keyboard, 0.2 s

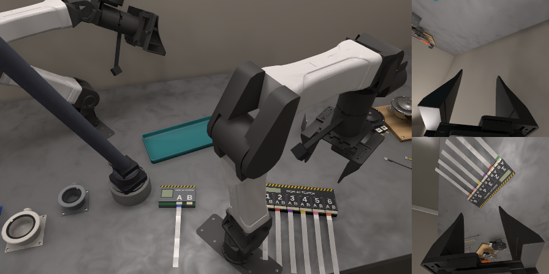R 244 513 410, 7 100 3, -70 3 72, 75. L -152 497 851, 73 54 42, -59 21 78, 72. Camera 675, 0 72 70, 100 0 0

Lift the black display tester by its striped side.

R> d12 f19 w1 i2 e12 l3 L> d34 r10 s15 k4 e4 l3 x5
